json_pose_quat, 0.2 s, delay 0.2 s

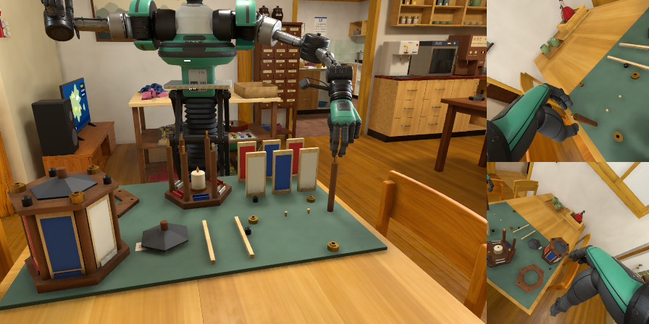R 444 -303 558, 0 1 -100, 94 35 1, 96, tips 15 -12 123, 21 106 124, 4 106 125, -13 107 122, -28 104 102. L 589 437 201, 0 -1 -100, -100 6 0, 37, tips 16 -21 125, 24 -73 125, 6 -73 125, -10 -40 66, -21 -39 60. Base. Camera 1429 158 468, -94 2 -34, 3 100 0
{"right": {"position": [0.444, -0.303, 0.558], "rotation": [0.003, -0.570, -0.822, -0.006], "gripper": 0.096, "thumb": [0.015, -0.012, 0.123], "index": [0.021, 0.106, 0.124], "middle": [0.004, 0.106, 0.125], "ring": [-0.013, 0.107, 0.122], "little": [-0.028, 0.104, 0.102]}, "left": {"position": [0.589, 0.437, 0.201], "rotation": [0.003, 0.685, -0.729, 0.002], "gripper": 0.037, "thumb": [0.016, -0.021, 0.125], "index": [0.024, -0.073, 0.125], "middle": [0.006, -0.073, 0.125], "ring": [-0.010, -0.040, 0.066], "little": [-0.021, -0.039, 0.060]}, "base": [0.000, 0.000, 0.000]}

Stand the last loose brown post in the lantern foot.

{"left": {"position": [0.589, 0.437, 0.196], "rotation": [0.000, 0.684, -0.729, 0.001], "thumb": [0.015, -0.020, 0.125], "little": [-0.021, -0.039, 0.059]}}
